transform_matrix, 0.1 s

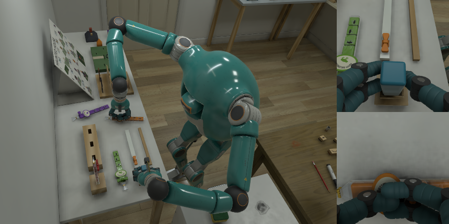R 428 -188 6, 1 0 -100, -90 43 0, 0, tips 0 -3 123, 12 -3 123, -12 -3 124. L 479 173 82, -17 -69 -71, -97 23 1, 17, tips 0 17 145, 12 -17 146, -12 -17 146. Base. Camera 759 628 1040, -42 -53 -74, -85 51 11
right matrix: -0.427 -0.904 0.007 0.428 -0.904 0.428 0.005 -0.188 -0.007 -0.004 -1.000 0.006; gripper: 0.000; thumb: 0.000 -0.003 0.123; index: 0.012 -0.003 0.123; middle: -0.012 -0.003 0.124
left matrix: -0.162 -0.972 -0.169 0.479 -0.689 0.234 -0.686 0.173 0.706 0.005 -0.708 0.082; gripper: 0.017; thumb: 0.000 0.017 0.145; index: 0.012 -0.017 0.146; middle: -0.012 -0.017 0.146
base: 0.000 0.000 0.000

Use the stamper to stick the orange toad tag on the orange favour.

right matrix: -0.430 -0.903 -0.007 0.426 -0.903 0.430 -0.001 -0.191 0.004 0.006 -1.000 -0.006; thumb: 0.000 0.006 0.120; index: 0.012 -0.009 0.122; middle: -0.012 -0.009 0.122
left matrix: -0.160 -0.972 -0.171 0.480 -0.691 0.234 -0.683 0.172 0.705 0.009 -0.710 0.082; gripper: 0.003; thumb: 0.000 0.010 0.142; index: 0.012 -0.011 0.144; middle: -0.012 -0.010 0.144
